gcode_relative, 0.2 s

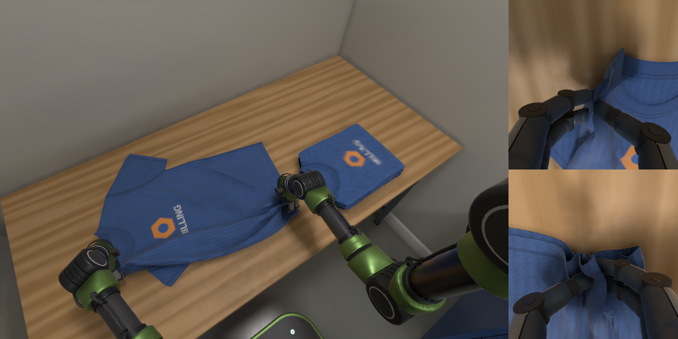R 490 -270 835, -1 0 -100, -100 -1 1, 1, tips 0 -7 140, 12 11 144, -12 12 144. L 578 302 882, 0 0 -100, 98 -21 0, 0, tips 0 7 142, 12 -9 145, -12 -8 144. Base. Camera 161 123 1769, 46 -34 -82, -57 -82 3

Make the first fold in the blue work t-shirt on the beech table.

T1 G91 G1 X1.0 Y-0.9 Z7.1 A0.0 B0.0 C0.0 S0.0
T2 G91 G1 X1.5 Y1.4 Z1.4
